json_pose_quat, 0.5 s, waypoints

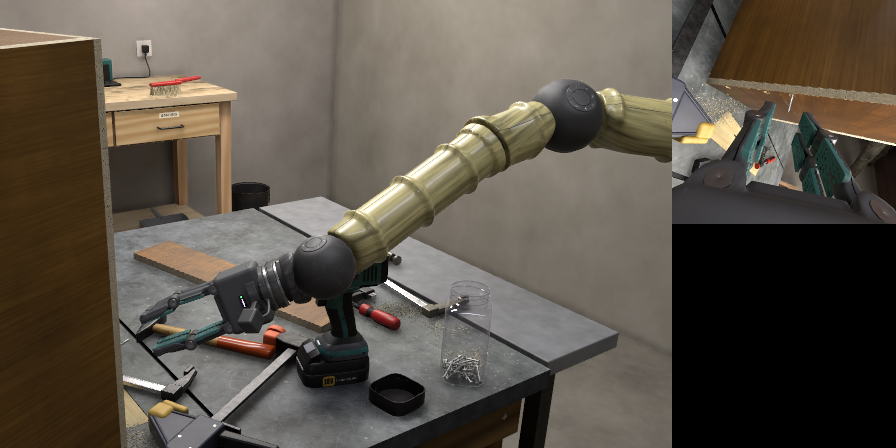R 1206 -401 1071, 88 -31 -37, 26 -34 90, 34. Camera 1411 516 1551, -42 -84 -33, -90 44 4
{"arm": {"position": [1.206, -0.401, 1.071], "rotation": [0.415, 0.728, 0.395, 0.377], "gripper": 0.034}}

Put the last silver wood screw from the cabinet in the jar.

{"arm": {"position": [1.217, -0.403, 1.068], "rotation": [0.416, 0.726, 0.398, 0.376], "gripper": 0.019}}
